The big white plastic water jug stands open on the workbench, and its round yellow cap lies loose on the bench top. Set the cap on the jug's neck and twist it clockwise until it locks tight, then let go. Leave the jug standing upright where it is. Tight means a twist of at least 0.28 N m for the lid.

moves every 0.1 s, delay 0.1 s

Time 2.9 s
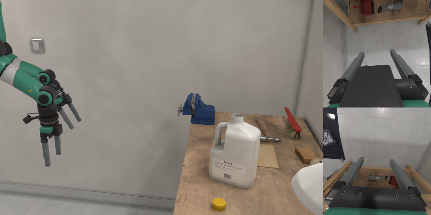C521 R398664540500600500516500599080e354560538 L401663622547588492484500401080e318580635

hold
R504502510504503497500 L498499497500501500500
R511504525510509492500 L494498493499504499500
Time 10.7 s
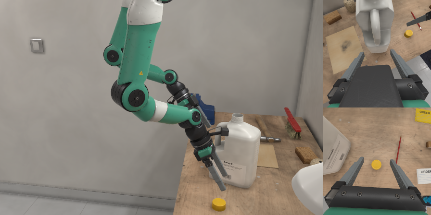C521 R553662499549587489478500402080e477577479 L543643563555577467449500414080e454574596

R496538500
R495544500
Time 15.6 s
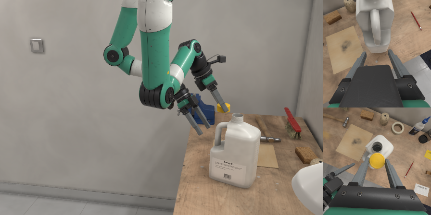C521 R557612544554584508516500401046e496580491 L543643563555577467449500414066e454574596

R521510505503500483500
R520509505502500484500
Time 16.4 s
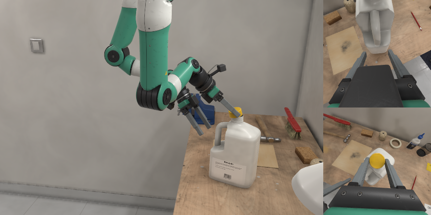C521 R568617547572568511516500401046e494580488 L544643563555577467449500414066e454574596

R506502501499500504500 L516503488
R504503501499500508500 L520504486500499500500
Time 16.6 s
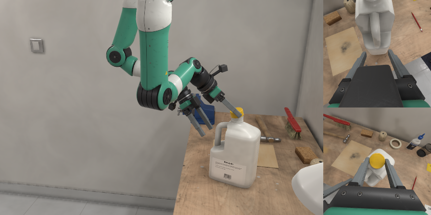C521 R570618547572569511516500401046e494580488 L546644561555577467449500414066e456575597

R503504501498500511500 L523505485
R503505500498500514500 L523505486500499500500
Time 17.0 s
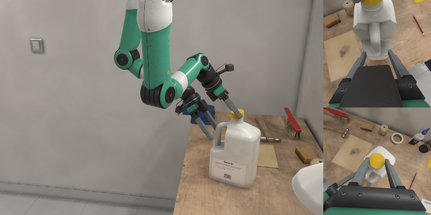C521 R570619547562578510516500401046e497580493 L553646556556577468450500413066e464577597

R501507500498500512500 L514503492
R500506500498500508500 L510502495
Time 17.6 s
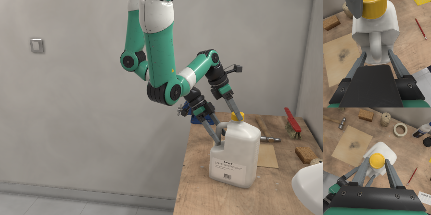C521 R570621547550586508516500401046e501580498 L558647553556577468451500413066e471579595

hold
R500501500500506501500 L500500500500499500460
R500501500500513501500 L500500500500499500460
R500501500500522501500 L500500500500500500460
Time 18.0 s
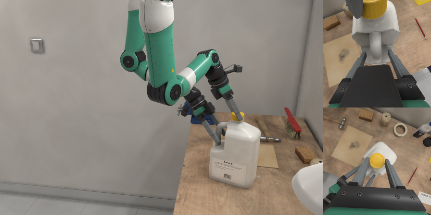C521 R570621547550586507515500401046e501580498 L558647553556577468451500413066e471579595

R500502500500527501500 L500500500500500500460
R500502500500534500500 L500500500500500500463
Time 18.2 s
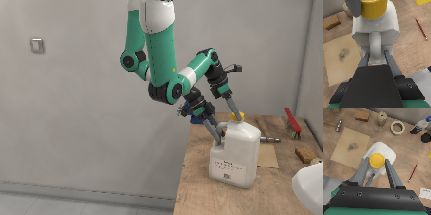C521 R570621547550586502504500400046e503579500 L558647553556577469451500413038e471579595

R500502499500539500500
R500502499501545500500
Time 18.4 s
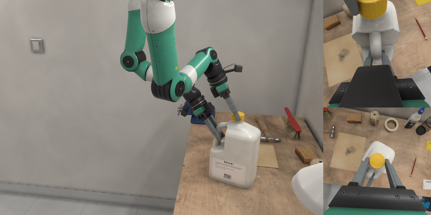C521 R570621547550586493486499401046e505578504 L558647553556577469451500413024e471579595

R500502500501549500500
R499502500501552500500
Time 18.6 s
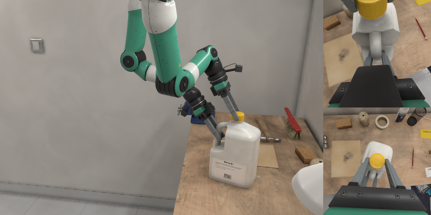C521 R570621547545586478456500410046e510575514 L558647553556577469451500413025e471579595

R499502500501553500500
R499502500501551500500
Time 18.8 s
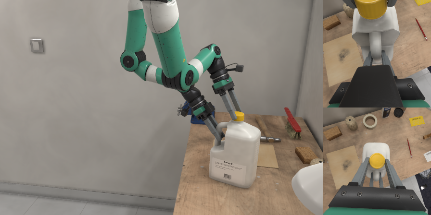C521 R570621546539586468437499422046e513573518 L558647553556577469451500413025e471579595

R499502500501547500500
R500502500501540500500
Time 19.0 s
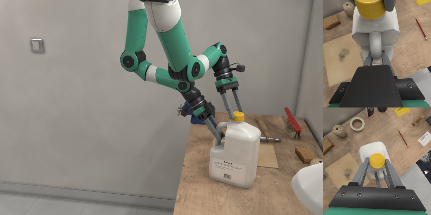C521 R570621546528586458417499444046e519568525 L558647553556577469451500413025e471579595

R500502500501535500500
R500501500501529500500
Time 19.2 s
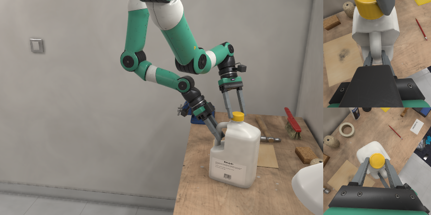C521 R570622546516586452406499467046e524563529 L558647553556577469451500413025e471579595

R500501500501523499500
R500501500501515499500
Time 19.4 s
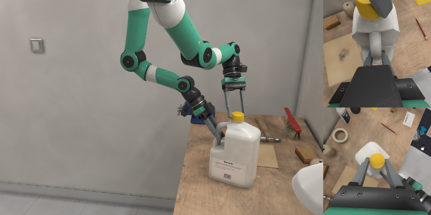C521 R570622546507586450401499485046e529558532 L558647553556577469451500413025e471579595

hold
hold
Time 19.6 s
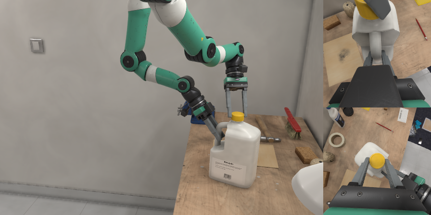C521 R570622546502586450400500495046e531555534 L558647553556577469451500413025e471579595

hold
R500501500500500500520
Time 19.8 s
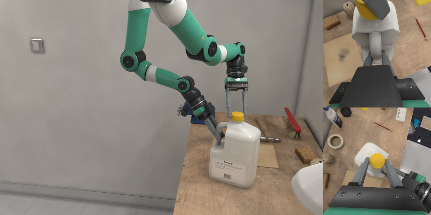C521 R570622546501586450400500497046e532555534 L558647553556577469451500413025e471579595

hold
hold
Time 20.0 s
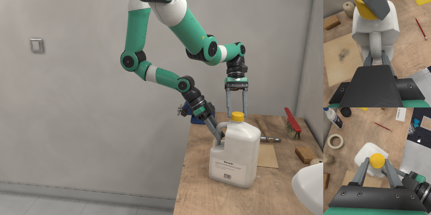C521 R570622546501586449400499497052e532555534 L558647553556577469451500413025e471579595

R501501501501500499500
R501500501501499499500
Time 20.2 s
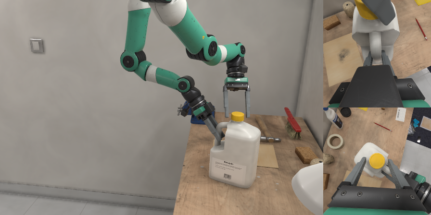C521 R570622546501586449400499497066e532554534 L558647553556577469451500413025e471579595

R501500500501493499500
R500500500500485500500
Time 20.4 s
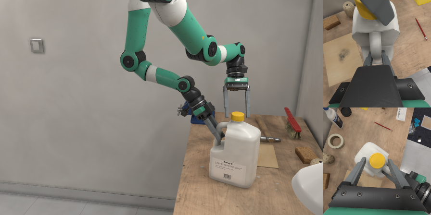C521 R570622546502587450400500496066e531555533 L558647553556577469451500413025e471579595

R500501500500476500500
R500501500500468500500
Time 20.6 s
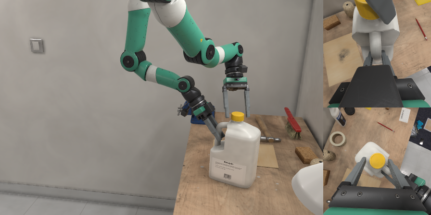C521 R570622546506587451401500488066e530557533 L558647553556577469451500413025e471579595

R501500500500459500500
R501500499500451500500
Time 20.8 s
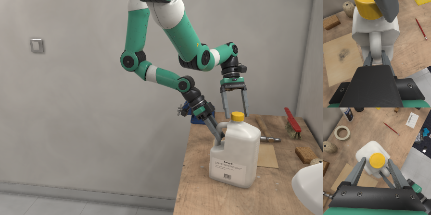C521 R570622547518587454407500463066e523564528 L558647553556577469451500413025e471579595

R502500500499443500500
R502500500499439500500
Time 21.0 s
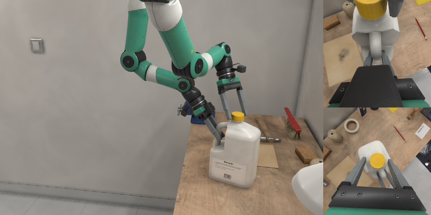C521 R570622547531587462422500437066e517570522 L558647553556577469451500413025e471579595

R502500500499439499500
R501499501500442499500
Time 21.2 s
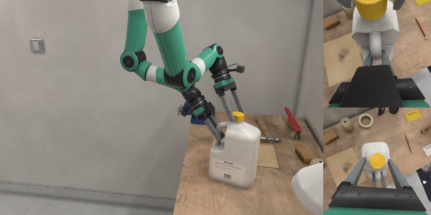C521 R570622547540587471442500418066e514573518 L558647553556577469451500413025e471579595

R501499501500449499500
R501499501500456500500
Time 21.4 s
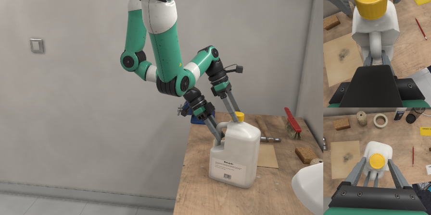C521 R571622547548587486472500404066e508577509 L558647553556577469451500413025e471579595

R501500501500465500500
R500500501500473500500
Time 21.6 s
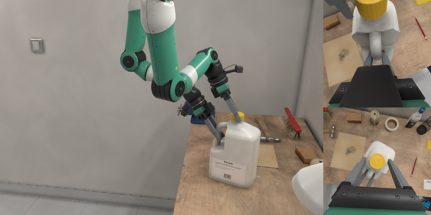C521 R571622547550587498497500400066e504579503 L558647553556577469451500413025e471579595

R500500501500483499500
hold
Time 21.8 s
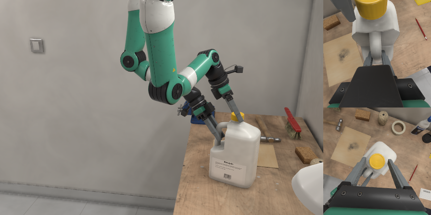C521 R571622547550587507514500401066e502580498 L558647553556577469451500413025e471579595

hold
hold
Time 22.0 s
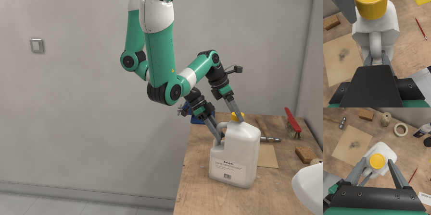C521 R571622547550586508517500401066e501580498 L558647553556577469451500413025e471579595

hold
R500500500500500500460
R500500500500500500460
R500500500500500500460
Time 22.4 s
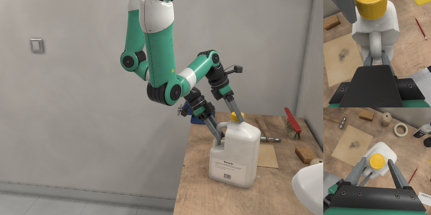C521 R571622547550586508517500401066e501580498 L558647553556577469451500413025e471579595

R501500500500500500460
R500500500500500500460
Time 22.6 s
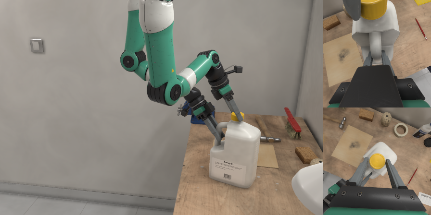C521 R571622547550586508517500401047e501580498 L558647553556577469451500413025e471579595

R500500500500500500490
R500500500500504500490
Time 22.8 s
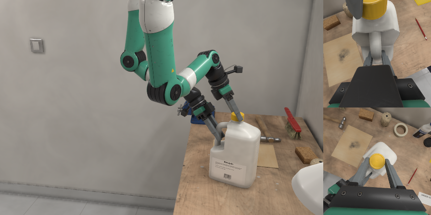C521 R571622547550586508517500401046e501580498 L558647553556577469451500413025e471579595

R500500500500511500490
R500500499500520500500
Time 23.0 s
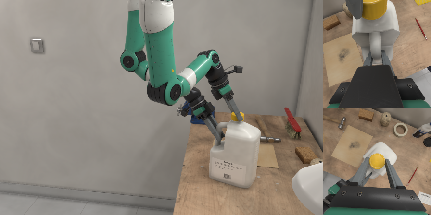C521 R571622547550586507515500401046e501580498 L558647553556577469451500413025e471579595

R500500499500528500500
R500500499500535501500
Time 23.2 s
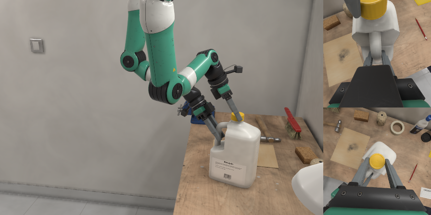C521 R571622547550586501503500400046e502579499 L558647553556577469451500413025e471579595

R500500499500543500500
R499500498500549500500
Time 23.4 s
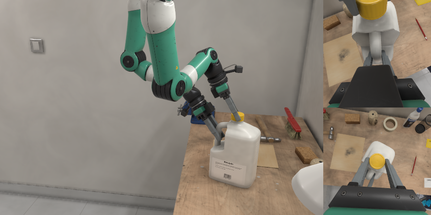C521 R571622547549586491482500402046e505579504 L558647553556577469451500413025e471579595

R499500498500554500500
R499500498500556500500
